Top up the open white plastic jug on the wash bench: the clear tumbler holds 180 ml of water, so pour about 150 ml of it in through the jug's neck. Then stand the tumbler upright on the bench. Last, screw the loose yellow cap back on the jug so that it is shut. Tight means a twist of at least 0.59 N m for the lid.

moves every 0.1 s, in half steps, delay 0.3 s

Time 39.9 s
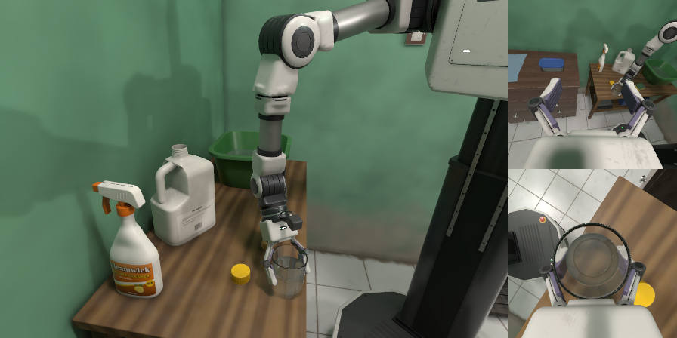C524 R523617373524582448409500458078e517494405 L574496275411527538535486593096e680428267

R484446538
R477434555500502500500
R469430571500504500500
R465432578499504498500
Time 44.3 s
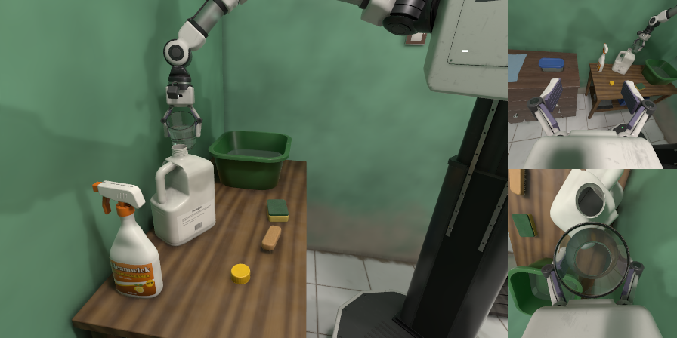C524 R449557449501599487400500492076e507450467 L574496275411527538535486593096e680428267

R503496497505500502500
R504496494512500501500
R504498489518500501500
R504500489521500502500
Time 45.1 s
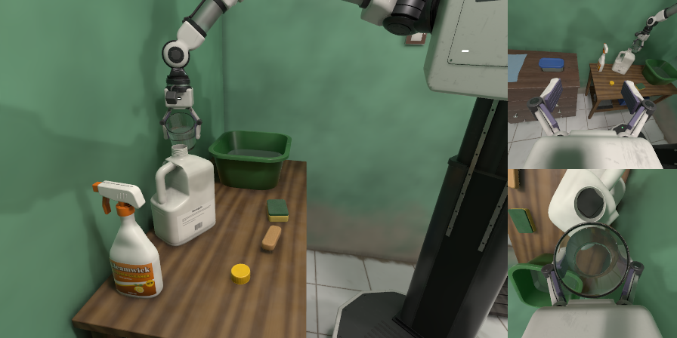C524 R449558447500600499400500492076e506450461 L574496275411527538535486593096e680428267

R504494500521500502500
R503492501519500502500
R503492501514500502500
R503492503510500502500
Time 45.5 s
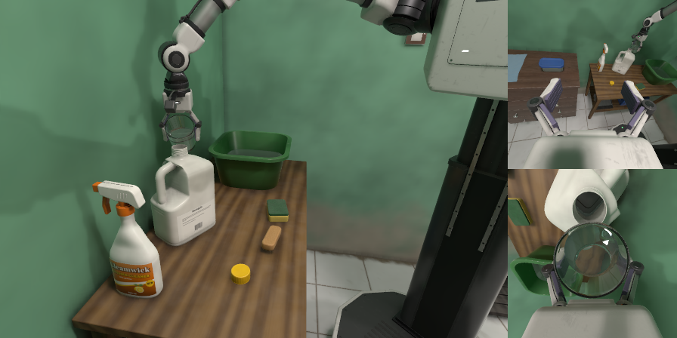C524 R449558446499599514400500492076e505450453 L574496275411527538535486593096e680428267

hold
R503494501504500500500
R503494501504500500500
R504494500504500500500
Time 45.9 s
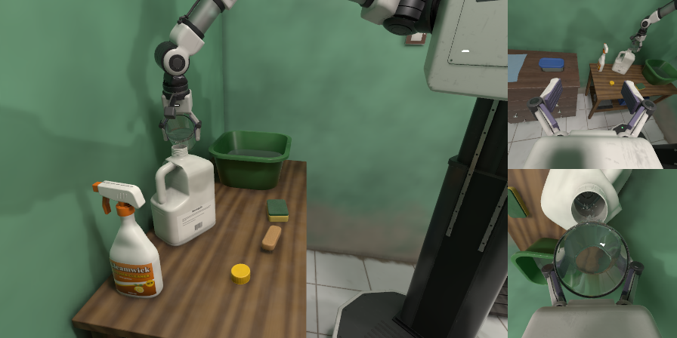C524 R449558446498597524400500492076e505450449 L574496275411527538535486593096e680428267

R504494500504500500500
R503494501505500502500
R503494501505500502500
R504494500504500500500
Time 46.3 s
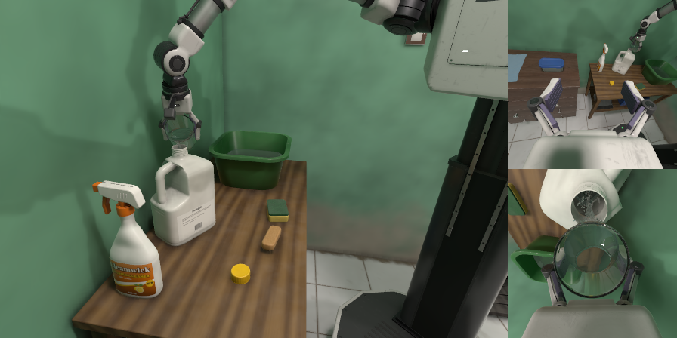C524 R449558446498596527400500492076e505450448 L574496275411527538535486593096e680428267

R503494501504500500500
R503494501504500500500
R503494501504500500500
R504494498505500502500
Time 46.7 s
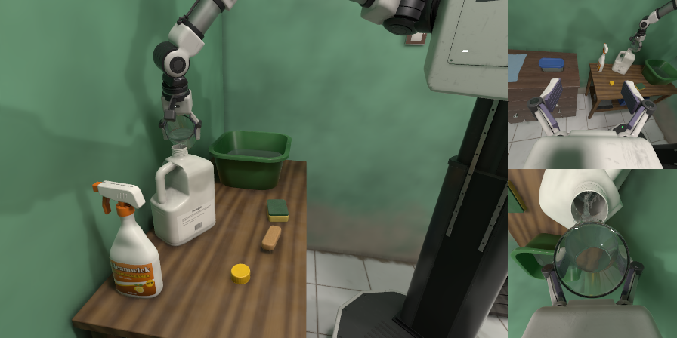C524 R449557446497595531400500492076e505450446 L574496275411527538535486593096e680428267

R504494500
R503492501504500500500
R503492501504500500500
R503494501504500500500
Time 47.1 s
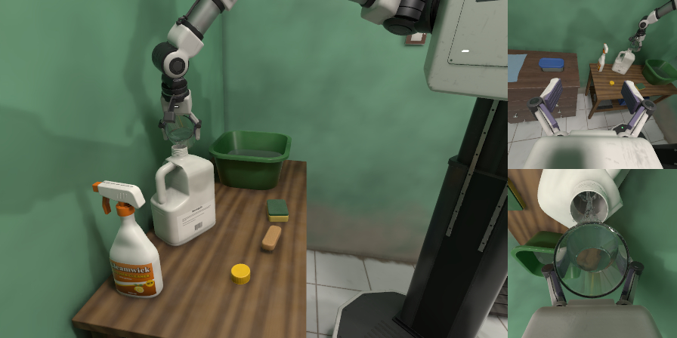C524 R449557446497594534400500492076e505451444 L574496275411527538535486593096e680428267

R503496501504500500500
R503494501505500502500
R504494500505500502500
R504494500504500500500
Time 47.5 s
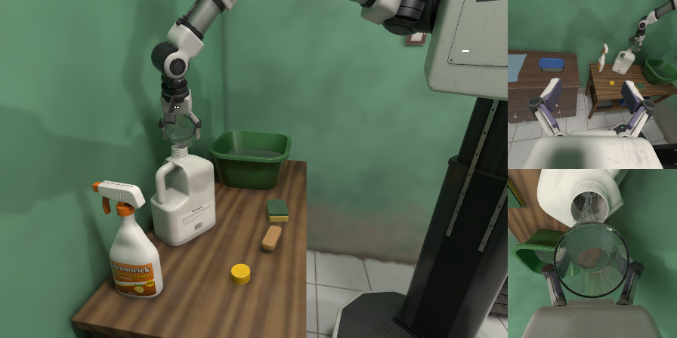C524 R449557446497593536400500492076e505451443 L574496275411527538535486593096e680428267

R503494501504500500500
R503494501504500500500
R503494501505500502500
R503494501505500502500
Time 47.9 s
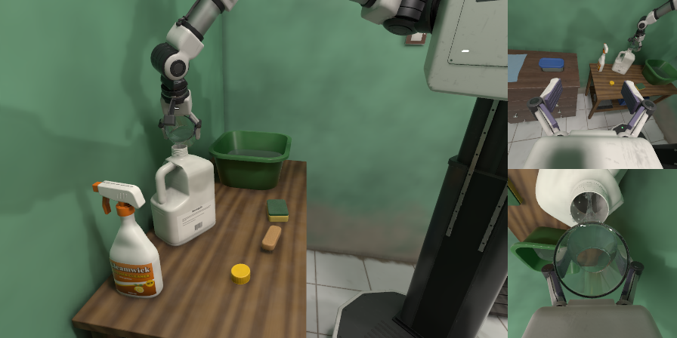C524 R449556446497592540400500492076e505451442 L574496275411527538535486593096e680428267

R504494500504500500500
R504494500506500499500
hold
R502494499505500502500
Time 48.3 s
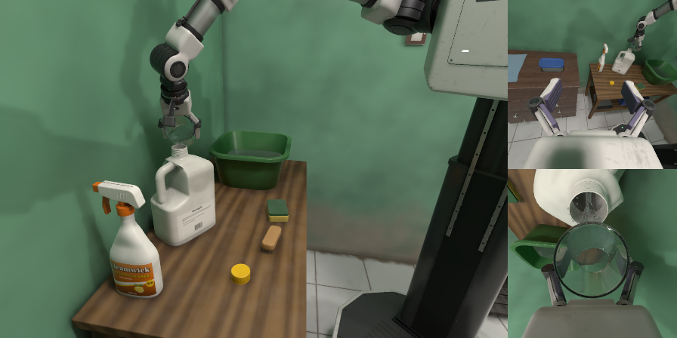C524 R449556446496590543400499492076e506451440 L574496275411527538535486593096e680428267

R502494499505500502500
R503494501504500500500
R503494501504500500500
R503494501507500501500
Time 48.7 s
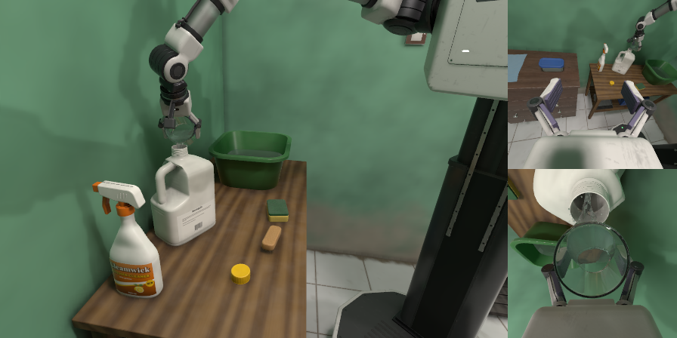C524 R449556446496589546400500492076e506452439 L574496275411527538535486593096e680428267

R503494501507500501500
R503494501504500500500
R504494500504500500500
R504494500507500501500
